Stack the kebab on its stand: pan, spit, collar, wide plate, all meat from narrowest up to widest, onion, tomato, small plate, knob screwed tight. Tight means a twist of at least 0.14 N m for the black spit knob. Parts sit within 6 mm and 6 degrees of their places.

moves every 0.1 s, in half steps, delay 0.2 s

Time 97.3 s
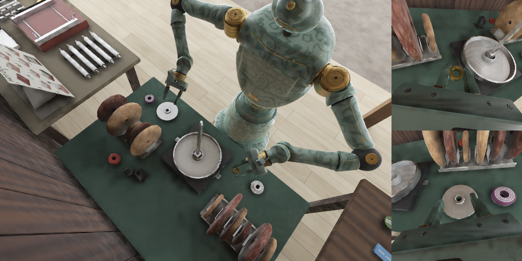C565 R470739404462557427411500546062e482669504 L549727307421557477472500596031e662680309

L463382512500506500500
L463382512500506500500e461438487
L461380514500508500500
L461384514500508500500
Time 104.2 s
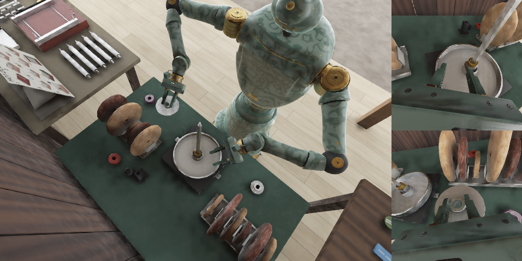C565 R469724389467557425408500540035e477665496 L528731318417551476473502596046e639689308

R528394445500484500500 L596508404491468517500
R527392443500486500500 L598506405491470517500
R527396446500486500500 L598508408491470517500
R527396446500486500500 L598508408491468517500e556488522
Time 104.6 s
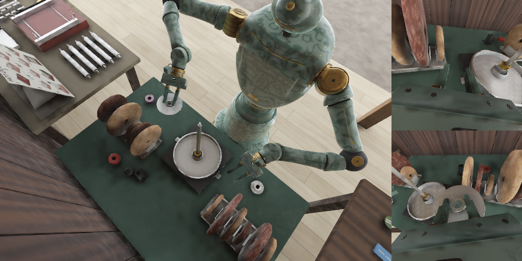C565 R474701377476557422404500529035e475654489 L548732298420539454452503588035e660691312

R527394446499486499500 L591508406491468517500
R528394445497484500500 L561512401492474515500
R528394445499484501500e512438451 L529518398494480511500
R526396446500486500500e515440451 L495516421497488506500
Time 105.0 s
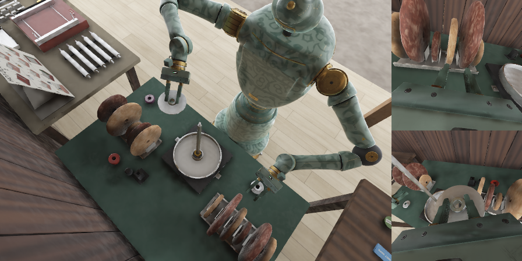C565 R480678365484558420402500519035e474641479 L569734278428526435433502575035e673689317

R525400450499486499500e516450453 L478510452500494503500
R522418461499488499500 L481502477
R515442472497492500500
R508466485
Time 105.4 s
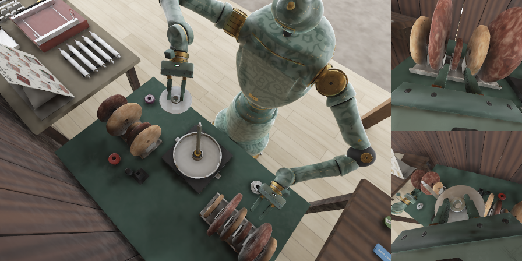C565 R485656352493558419400500508035e477629468 L570737261433521428427500568035e668693316

hold
R501498501500500500500
hold
hold
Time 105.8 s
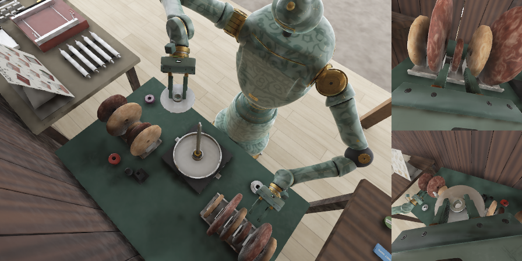C565 R487648348496557418400500504035e479626464 L569737260434521428426500568035e667693316

hold
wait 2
R516500485
R533502467
R545502454
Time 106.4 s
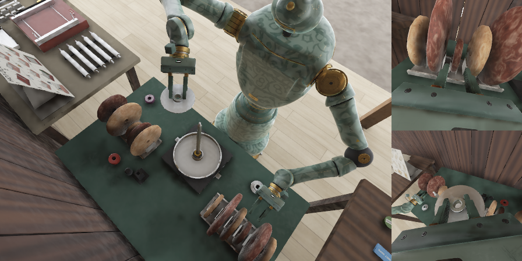C565 R487649348496557418400500505035e479626464 L569737260434521428426500568035e667693316

R552504447e521472443
R555504447
R553502449
R544502457
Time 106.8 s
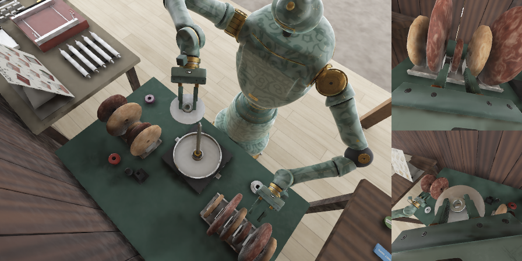C565 R497650337497557418400500504035e481622454 L569737260434521428426500568035e667693316

R535506468
R518516484
R506528497
R500534503e497506497
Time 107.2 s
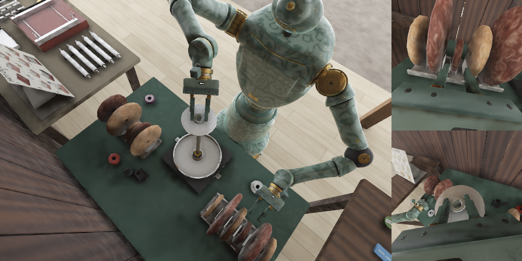C565 R506651329496557418400500504035e486618443 L569737260434521428426500568035e667693316

R499532501
R501520501
hold
hold
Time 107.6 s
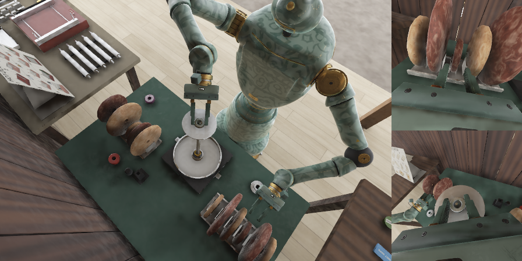C565 R506657328497556417400500504035e485620442 L569737260434521428426500568035e667693316

hold
hold
R501496501
hold
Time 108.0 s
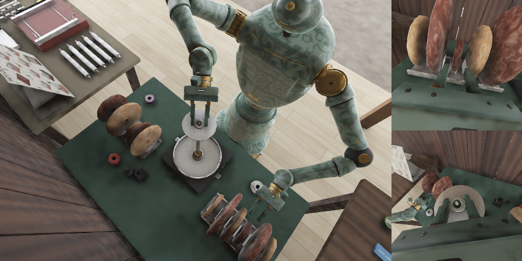C565 R506659328497557418400500504035e485620441 L569737260434521428426500568035e667693316

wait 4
R500498503
hold
hold
R501498501
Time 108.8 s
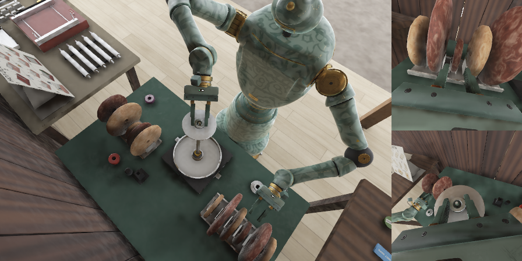C565 R506659329497557418400500504035e485620442 L569737260434521428426500568035e667693316

hold
R501514501
R501542501
R501570501
R500590503
R501598504
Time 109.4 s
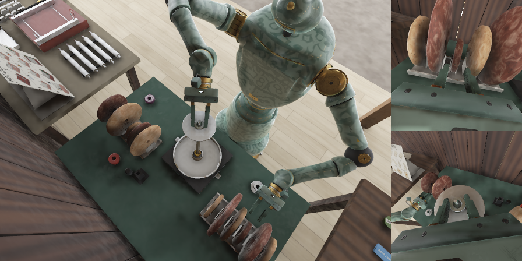C565 R506663329497557418400500504035e484622441 L569737260434521428426500568035e667693316

R503598503500502500500
R503600503
R503600503
R503600503
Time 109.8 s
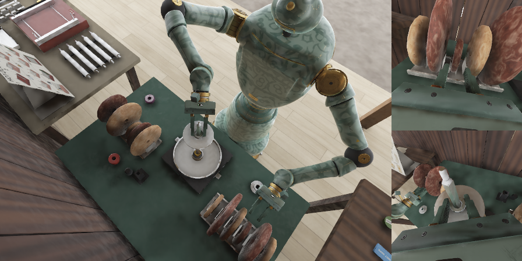C565 R506684329496557418400500505035e480634437 L569737260434521428426500568035e667693316

R501600501
R501598501
R503600503
R500592503
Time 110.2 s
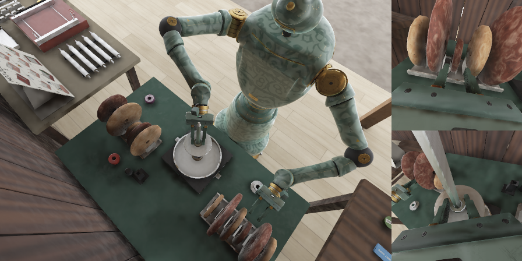C565 R507706329496557418400500505035e476651434 L569737260434521428426500568035e667693316

R500574503
R500554503
R500538503
R500522500
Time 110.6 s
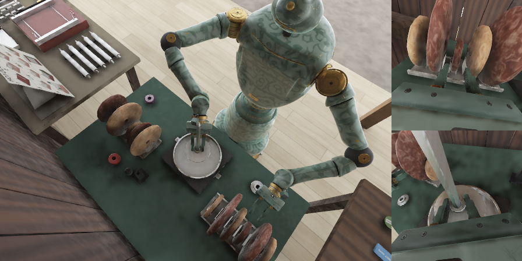C565 R507725329496557418400500505035e476667432 L569737260434521428426500568035e667693316

hold
R499500501500500500518
hold
hold
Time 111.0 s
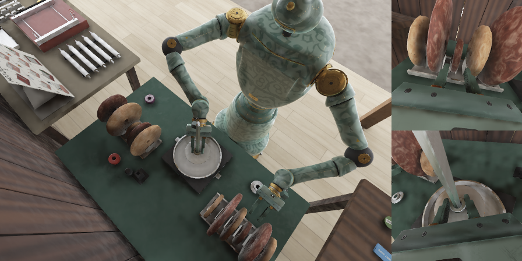C565 R507731330496557418400500505035e477671432 L569737260434521428426500568035e667693316

hold
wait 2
R502482520
R501464540
R488462555497504503500
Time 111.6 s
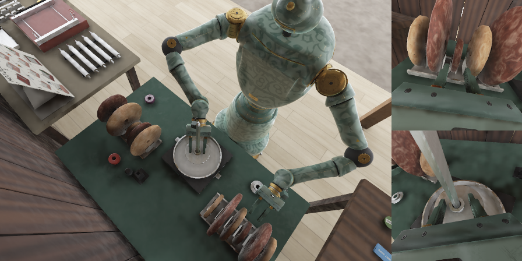C565 R507731330496557418400500505053e477671432 L569737260434521428426500568035e667693316

R470474560494510503500
R441494562490520504500
R416514566484528506500
R405522568483532508500
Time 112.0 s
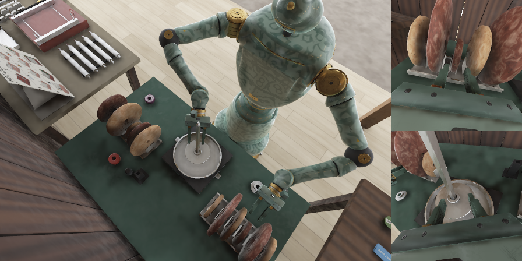C565 R504724340493555417400499508053e473668443 L569737260434521428426500568035e667693316

R400524572483532508484
R400522572481532509500
R402522573480534508500
R402524573481534506500
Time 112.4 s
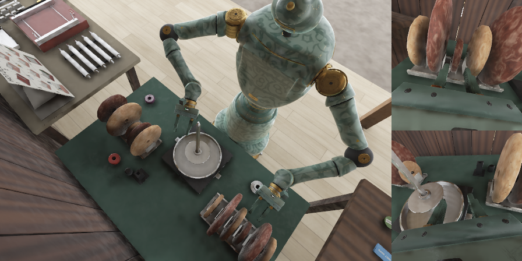C565 R485728355472545415405497530037e472678462 L569737260434521428426500568035e667693316

R402524573483532508500e513518553
R403522572483532508500e514514542
R405520565483532508500e513516532
R415520534487524506500e507518502
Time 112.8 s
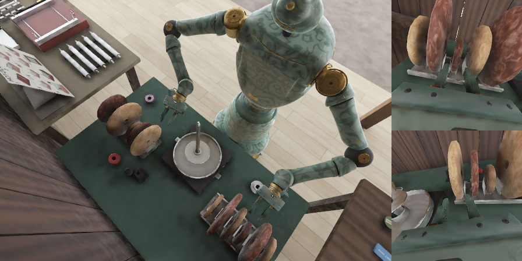C565 R463733370449531420415498553037e474684477 L569737260434521428426500568035e667693316

R426520502491516505500
R459512491 L500500500
hold
R500498500
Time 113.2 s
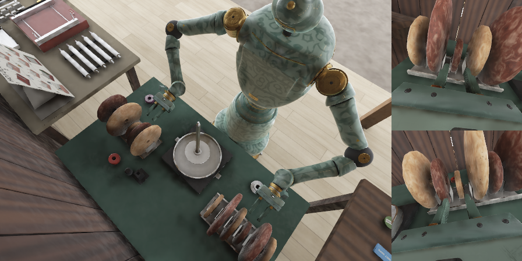C565 R445738378435521427425500567037e476687478 L569737260434521428426500568035e667693316

hold
hold
R501498499
hold
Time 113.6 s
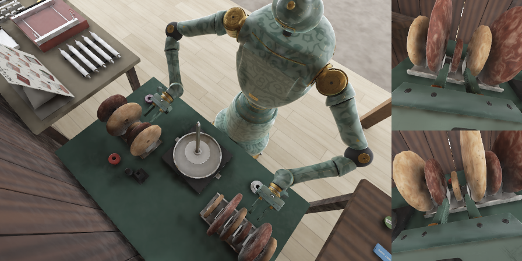C565 R443738378434521428426500567037e476688478 L569737260434521428426500568035e667693316

hold
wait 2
R480500481
R461504460
R455506454
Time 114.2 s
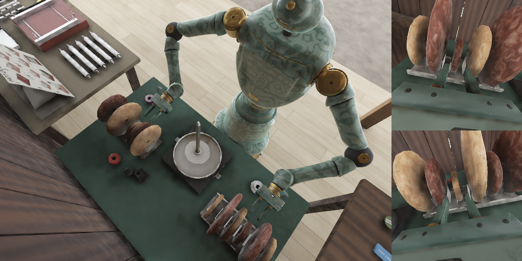C565 R443738377434521428426500567037e476688478 L569737260434521428426500568035e667693316

R462508459
R478504476
hold
hold
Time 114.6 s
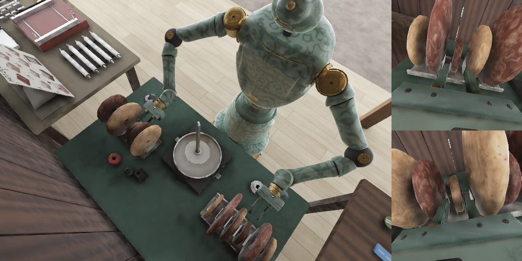C565 R434740368434521428426500567037e476690469 L569737260434521428426500568035e667693316

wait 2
R500500500499502499464
hold
R501500501500500500500
hold
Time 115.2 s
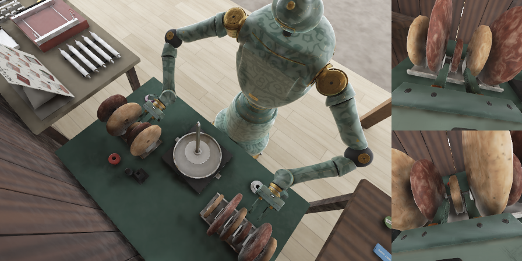C565 R433740368434521428426500568035e476690468 L569737260434521428426500568035e667693316

hold
hold
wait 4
R507468505
R512436510e487460528
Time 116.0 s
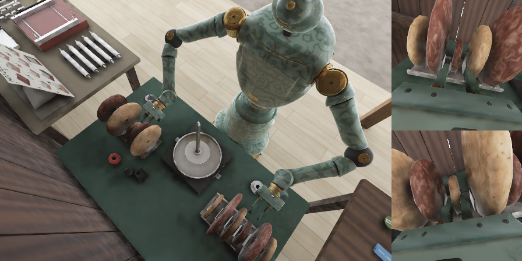C565 R433740368434521428427500568018e476690468 L569737260434521428426500568035e667693316

R515410513
R516398515496498498500
R519390512492498494500
R524388511486498488500
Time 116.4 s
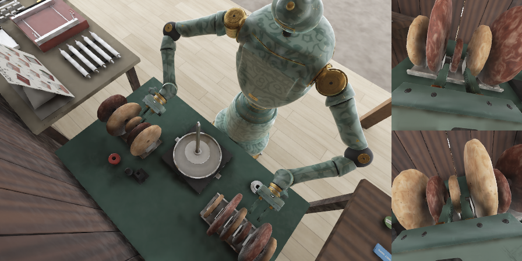C565 R436726370434521428427501568018e474684473 L569737260434521428426500568035e667693316

R532382506477496481500
R540374502469496472500
R544372498463494466500e504458531
R548376494461494463500
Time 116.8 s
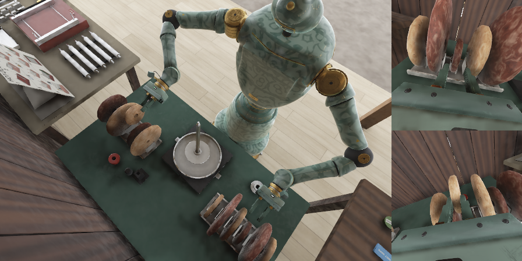C565 R442703372438520424426518565018e473674482 L569737260434521428426500568035e667693316

R557382488459494461500
R566390480461492460500
R575400472462492459500
R585414466465492459500
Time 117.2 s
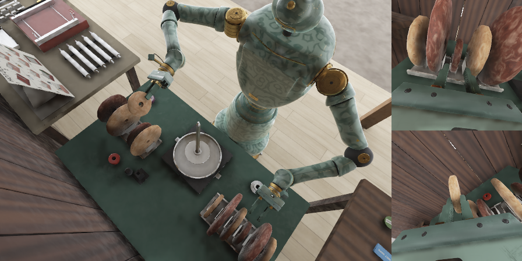C565 R454677370446514417435556552018e474667487 L569737260434521428426500568035e667693316

R594426458467490457500e485490448
R601434448468488456500
R606444444468486456500
R607454440471484456500
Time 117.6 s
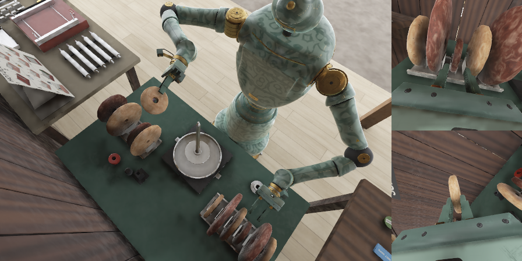C565 R472660362456508411456585530018e472664480 L569737260434521428426500568035e667693316

R608466437475480458500
R602480437481476461500e505516411
R589494440485472465500e509520430
R573504450488474473500e511522447
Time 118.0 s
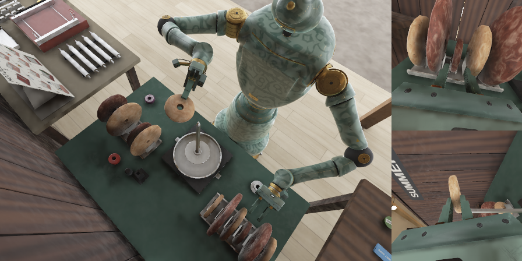C565 R495651348470502405484598508018e470667459 L569737260434521428426500568035e667693316

R542504472495484486500e507516472
R516502491499492496500e502506493
hold
R497498503
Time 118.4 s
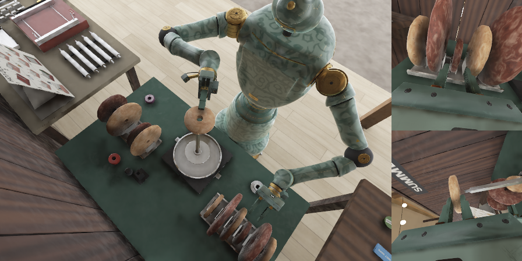C565 R508652339485501401500600501018e472670447 L569737260434521428426500568035e667693316

hold
hold
hold
R497504503
R496512504
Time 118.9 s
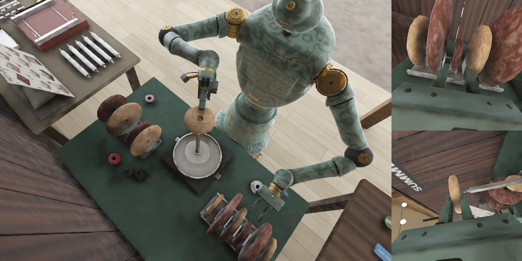C565 R508652339486500401500600500018e472670447 L569737260434521428426500568035e667693316

R498524504
R500532503
R501534501
R501532501
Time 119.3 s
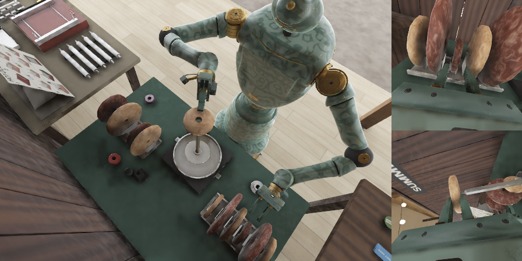C565 R507656340485500401500600500018e472672449 L569737260434521428426500568035e667693316

R501520501
hold
hold
hold
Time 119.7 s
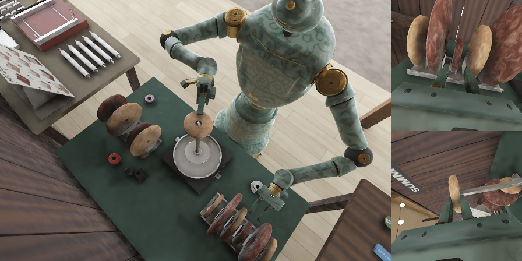C565 R507662340486500401500600500018e473677450 L569737260434521428426500568035e667693316

hold
R500530500 L495498494
R503562500500502500500 L491498487
R501586501501502499500e511550512 L488500484
R503596500504500499500e515550516 L488498487
R503602500e519556518 L489498485
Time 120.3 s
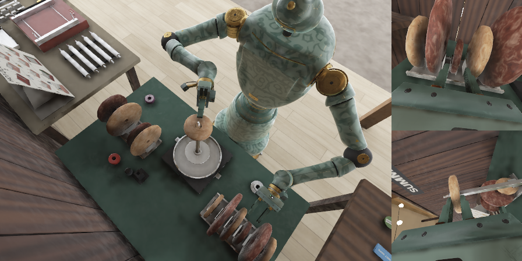C565 R507668339485501401500600501018e474682451 L568737259434521428426500568035e666694316

R503606500503500500500e522556518 L489498485
R503606500504500499500 L488502487
R501604501506500500500 L488500487
R500604500506502500500 L491500487
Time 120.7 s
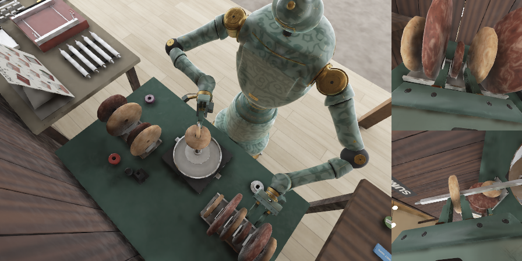C565 R508690339485503401501600503018e478694454 L565737255434521428426500568035e663695315

R500602500e527548508 L489502488
R500590500504502499500 L486504488
R499572499506502500500 L488504487
R499552499507502499500 L489502488
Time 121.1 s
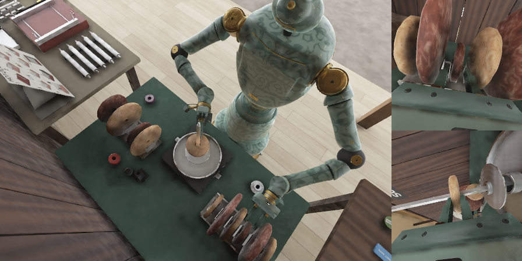C565 R508713340486507401501600507018e483705457 L563738252434521428426500568035e660696314

R499536499511502498500 L491502490
R497518497 L493500493
hold
hold
